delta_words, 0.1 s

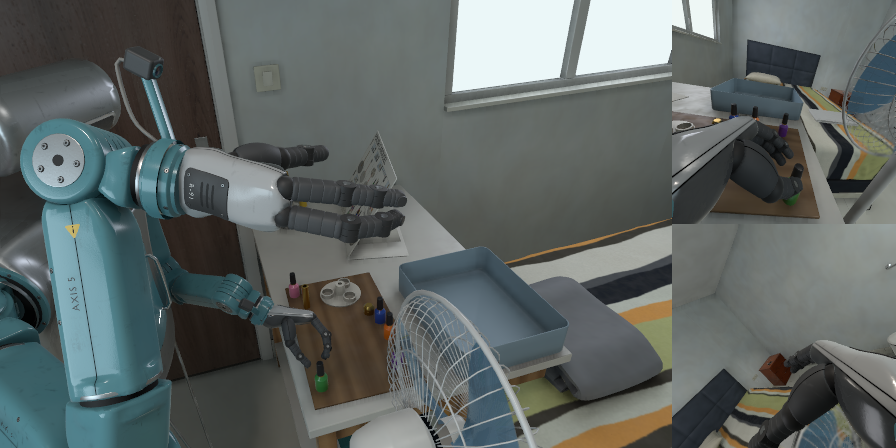R 4 164 365, 84 18 51, 51 6 -86, 96, tips 15 -12 123, 21 106 124, 4 106 125. L -80 723 699, 41 62 -66, -85 0 -53, 28, tips 15 -25 125, 24 -68 125, 6 -68 125. Base. Camera 805, -3 50 87, 100 5 0

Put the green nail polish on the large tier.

R right 0 L right 5 down 7 near 8 close 7t500495500i500503500m500504500 B500500500
